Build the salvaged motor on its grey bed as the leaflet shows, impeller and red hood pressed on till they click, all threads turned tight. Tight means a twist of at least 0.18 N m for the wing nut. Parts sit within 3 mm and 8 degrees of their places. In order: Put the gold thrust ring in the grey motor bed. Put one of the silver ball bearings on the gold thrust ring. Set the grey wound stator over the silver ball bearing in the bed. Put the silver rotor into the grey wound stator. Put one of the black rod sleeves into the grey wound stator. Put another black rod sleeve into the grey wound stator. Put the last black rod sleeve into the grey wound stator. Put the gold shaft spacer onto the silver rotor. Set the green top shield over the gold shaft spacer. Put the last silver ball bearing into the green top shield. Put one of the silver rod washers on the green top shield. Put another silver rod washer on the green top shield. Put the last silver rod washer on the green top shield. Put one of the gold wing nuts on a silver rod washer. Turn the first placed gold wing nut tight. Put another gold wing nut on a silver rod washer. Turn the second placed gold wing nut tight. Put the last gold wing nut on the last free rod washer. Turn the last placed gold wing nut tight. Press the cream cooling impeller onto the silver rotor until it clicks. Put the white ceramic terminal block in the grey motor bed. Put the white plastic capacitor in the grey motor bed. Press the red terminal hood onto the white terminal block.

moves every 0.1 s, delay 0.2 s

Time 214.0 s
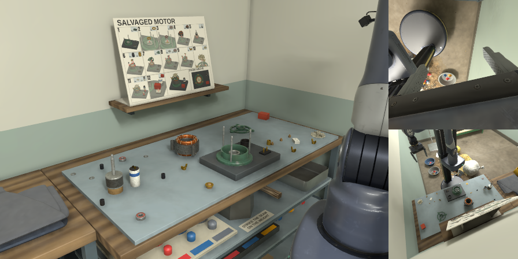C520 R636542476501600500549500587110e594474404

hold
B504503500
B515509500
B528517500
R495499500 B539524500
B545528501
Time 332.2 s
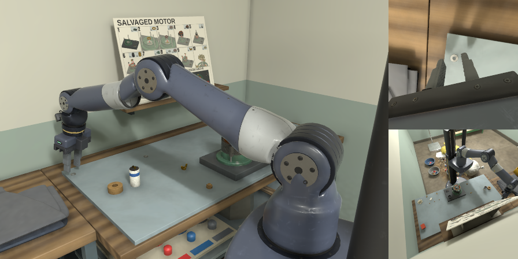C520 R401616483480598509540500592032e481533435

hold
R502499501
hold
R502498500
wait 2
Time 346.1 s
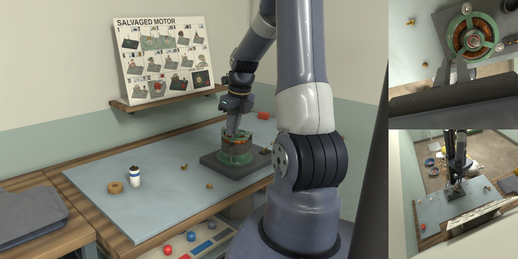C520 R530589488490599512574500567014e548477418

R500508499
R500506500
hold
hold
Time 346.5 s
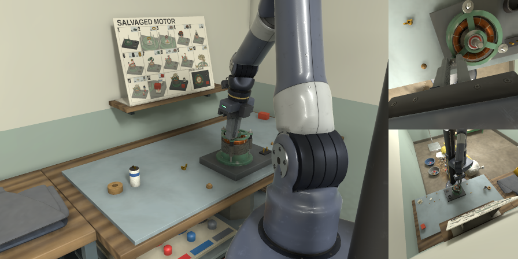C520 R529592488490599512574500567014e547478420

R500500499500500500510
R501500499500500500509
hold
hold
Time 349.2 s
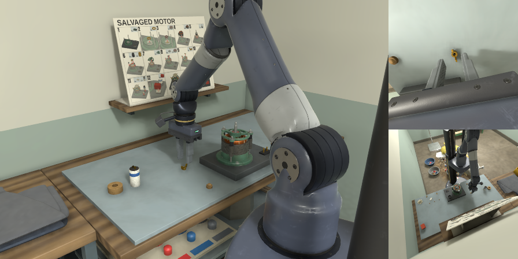C520 R492614491499600499429500571032e523495440

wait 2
R501499500
hold
R501499500
R501499500
hold
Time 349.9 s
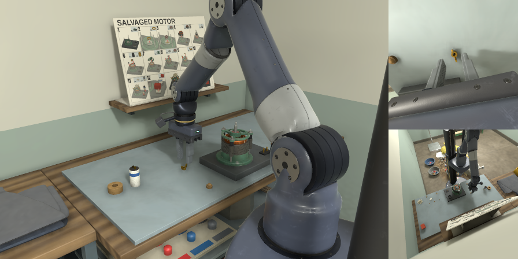C520 R492614491499600500429500571032e523495440

R501499500
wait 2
R499507500501498500500
R498515500501496500500
R499518499
R500516499
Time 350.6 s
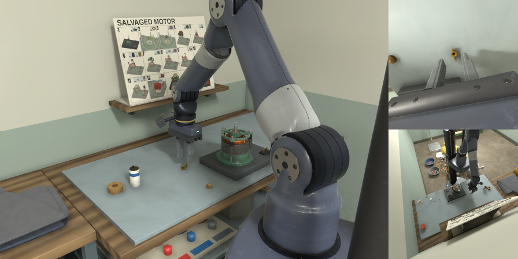C520 R492615491499600500428499570032e522495441

R501509499
hold
hold
R500500500500499500467
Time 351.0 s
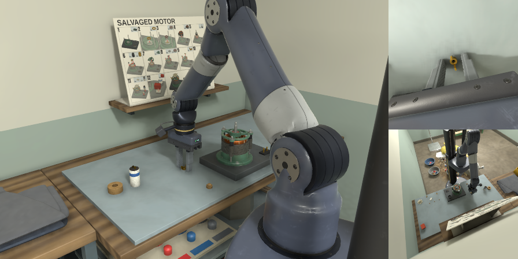C520 R492621491499600500427499568032e520499444

hold
hold
R501499499
hold
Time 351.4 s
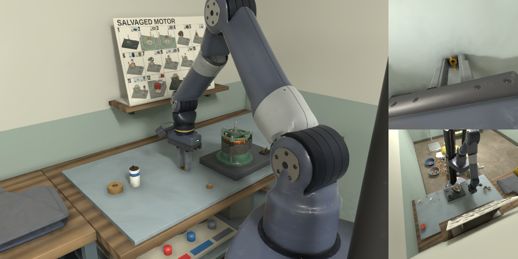C520 R492621491499600500426499567017e520499444

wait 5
R500500499
hold
hold
hold
R506484503500506500500
R512468506500513500500
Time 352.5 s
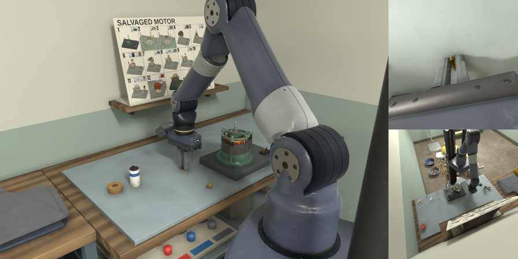C520 R492621491499600500426499567012e520499444

R518457509500518500500
R521456511500520500500
R522454513500522499500
R523453513500523499500
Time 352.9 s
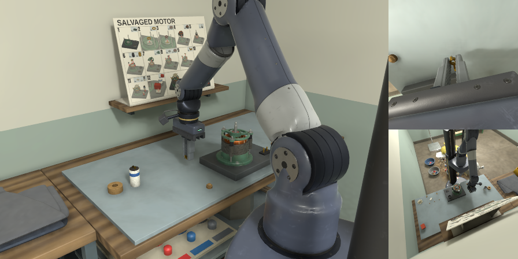C520 R496610493499600501438499579012e526493440

R527457514500523500500
R531463517500524500500
R537474520499524500500
R541486522499522500500
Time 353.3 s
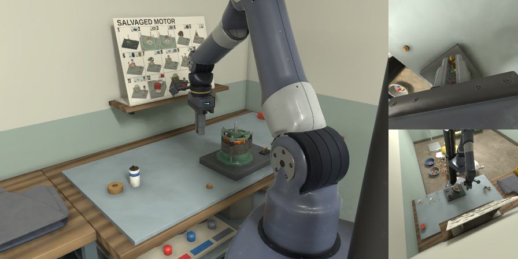C520 R507590499499600501469499595012e535486433

R535499519500518500500
R524507513501512499500
R512507506501506499500
R504502502
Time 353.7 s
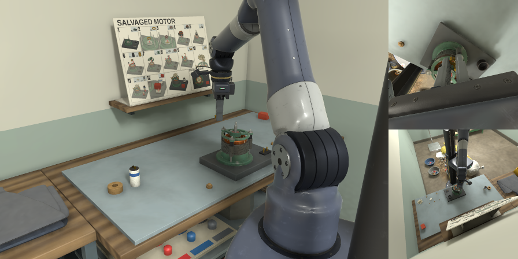C520 R523583508499600500501500600012e542486435

hold
hold
R500505499
R500510499
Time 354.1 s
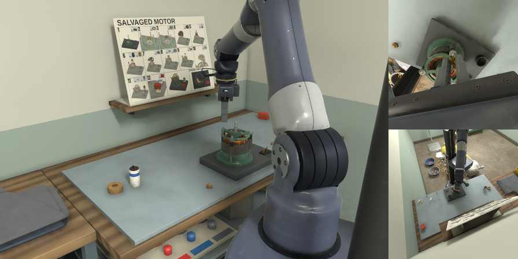C520 R526585510500600501506499600012e542487437

R500510500
R500508500
R501506500
R501505500
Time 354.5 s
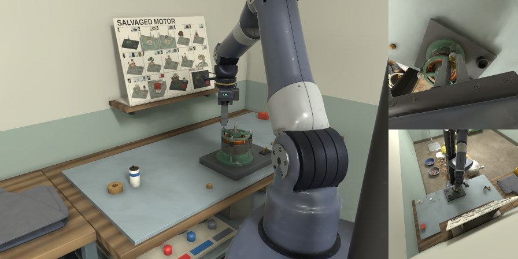C520 R526589510500600501506499600012e542488438

R500504499
R500504499
hold
hold
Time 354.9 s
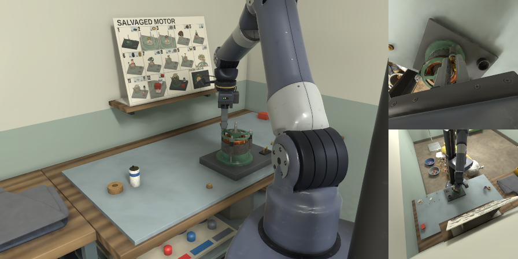C520 R526591510500600501506499600012e542488439

R500502499499524500500
R500501499499549500500
R500501500499558500500
R500501500500558500500
R500501500500558500500
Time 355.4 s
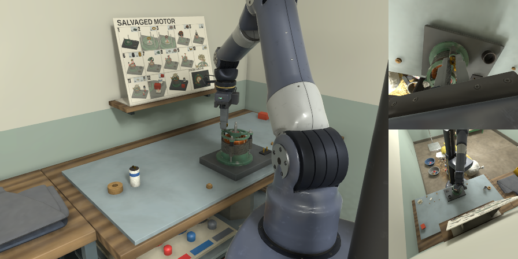C520 R526591510500600501540499592012e542489440

R500501500500559500500
R501501500499559500500
R501501500499560500500
R501501500500559499500
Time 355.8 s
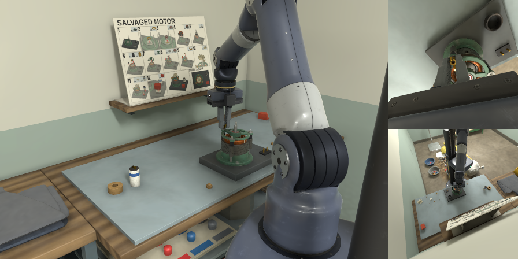C520 R526591510501600501596499529012e542489440

R501501500500559499500
R501501500500558500500
R501501500500554500510
R501501500500535500507
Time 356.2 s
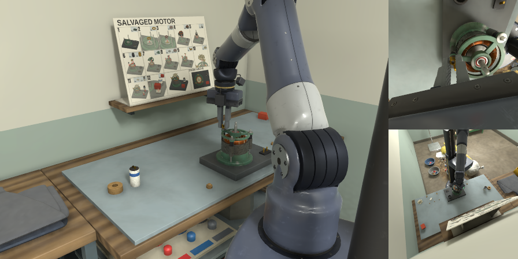C520 R526591510501600500583499445012e542489440

R501500500500513500500
hold
R500498499
R500491499
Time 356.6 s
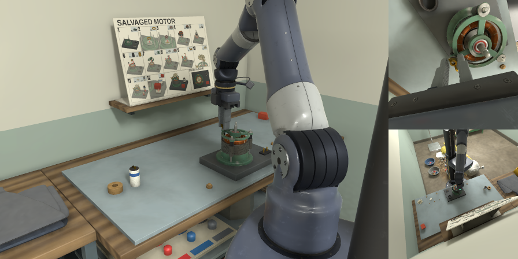C520 R526592510500600500545500410019e542489440

R499485499500500500489
R496486502
R492492505500500500489
R491501506
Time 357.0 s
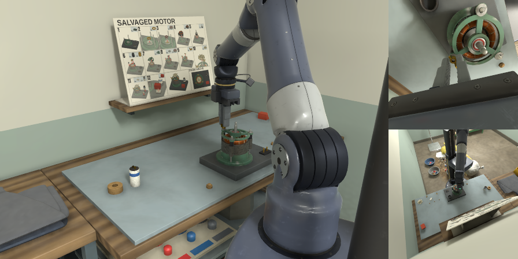C520 R526589510500600500544500410010e542488439

R493508504
R497506502
R499502501
hold
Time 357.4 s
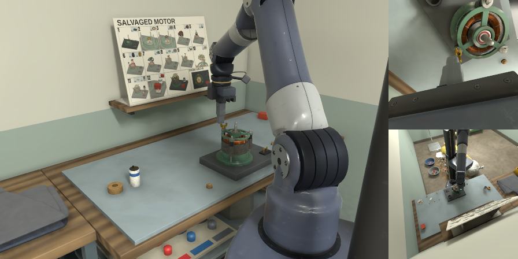C520 R522588512501600500544499410000e540489441

hold
R507499503500490500500
R514499506500480500500
R518500503500477500500
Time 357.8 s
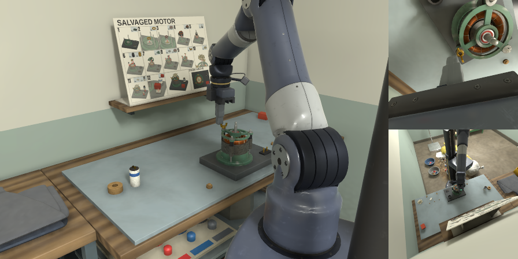C520 R522589512500600500544499410000e540490441

R517500495500477500500
R513499487500477500500
R509499482500477500500
R499500481500477500500
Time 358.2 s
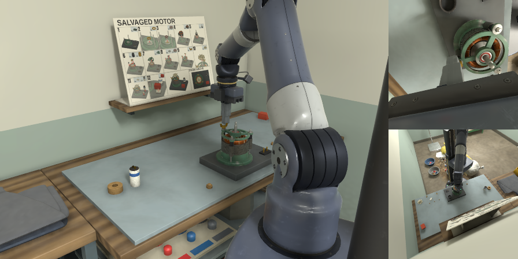C520 R528589513500600500570499429000e543490441

R492500482500476500500
R485500488500477500500
R482499496500477500500
R482500505500477500500
